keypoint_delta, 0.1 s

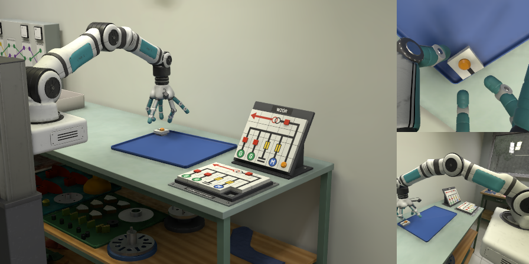R -157 631 2460, 0 100 -1, -75 1 67, 61, tips 0 -38 147, 113 -37 129, 23 32 147, -22 31 147, -113 -37 129. Base. Camera 1574, 0 27 96, 100 1 0

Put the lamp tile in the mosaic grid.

R492523521504500499497499505i500500500m500500500r500501500l500500500 B500500500
